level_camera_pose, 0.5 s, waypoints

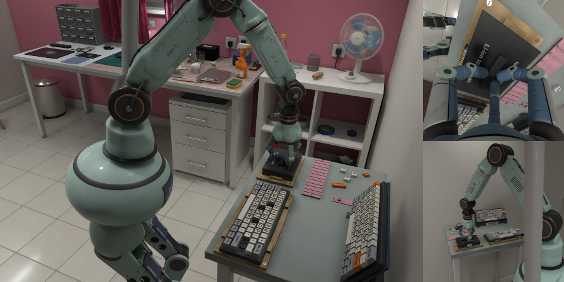R 247 637 985, 4 100 0, 91 -4 -41, 15, tips 0 -19 132, 10 9 130, -10 9 130. Base. Camera 675, 0 50 87, 100 0 0
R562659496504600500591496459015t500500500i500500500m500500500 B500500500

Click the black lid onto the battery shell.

R562663496504600500591496459000t500507497i498495498m504495497
